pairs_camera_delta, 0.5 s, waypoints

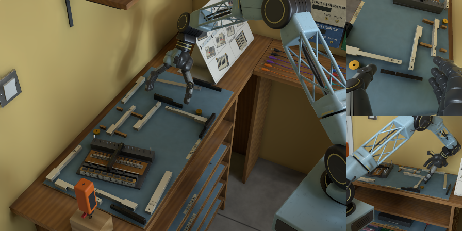R -19 -93 1829, -32 93 19, -93 -34 12, 135, tips 0 -80 176, 30 78 178, 0 78 178, -30 78 178. Camera 1223, 0 -75 -67

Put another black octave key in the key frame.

position x=-1 y=+22 z=+19 rotation rx=+0.0 ry=+0.4 rz=-0.6 grip=+1 thumb thumb_x=+0 thumb_y=+0 thumb_z=+0 index index_x=+0 index_y=+0 index_z=+0 middle middle_x=+0 middle_y=+0 middle_z=+0 ring ring_x=+0 ring_y=+0 ring_z=+1
